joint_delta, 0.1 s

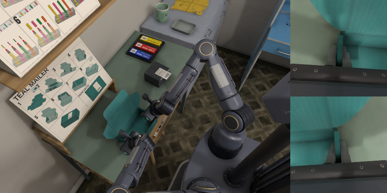R joints 22 53 51 119 -113 61 99, 501 -103 879, 58 -3 -82, -5 -100 0, 9. L joints 23 55 49 120 -123 59 101, 515 97 874, 65 -2 -76, -4 -100 0, 9. Torso joints 500. Base. Camera 167 392 1928, 30 -47 -83, -87 -49 -4

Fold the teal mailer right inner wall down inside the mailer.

R492518478520409524571499 L501512492505466510524497 B500500500
